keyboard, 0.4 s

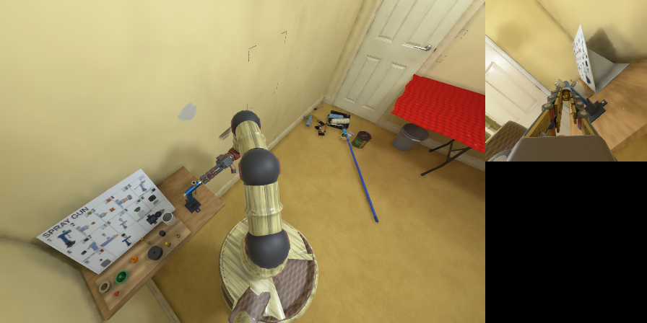R -205 807 483, -67 0 -74, -54 69 49, 16. Base. Camera 957, 0 80 60, 100 0 0

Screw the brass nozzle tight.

> s1 k33 l35 x6
